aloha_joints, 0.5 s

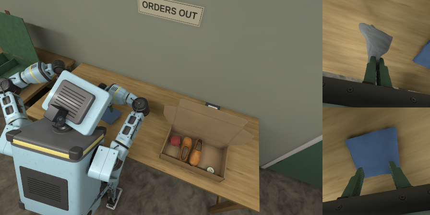R joints 136 15 -96 98 102 -86 97, 476 -11 95, 0 0 -100, -26 -96 0, 53. L joints 148 50 -98 102 108 -98 48, 501 267 193, 0 0 -100, -7 -100 0, 4. Torso joints 318. Base. Camera -132 -517 1071, 60 10 -79, 24 -97 6
[2.586, 0.877, -1.706, 1.787, 1.891, -1.714, 0.845, 0.04, 2.371, 0.262, -1.683, 1.704, 1.775, -1.495, 1.690, 0.48, 0.318, 0.000, 0.000, 0.000]

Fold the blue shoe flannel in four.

[2.671, 0.946, -1.682, 1.946, 1.977, -1.756, 0.992, 0.04, 2.324, 0.412, -1.692, 1.853, 1.704, -1.388, 1.695, 0.48, 0.320, 0.000, 0.000, 0.000]
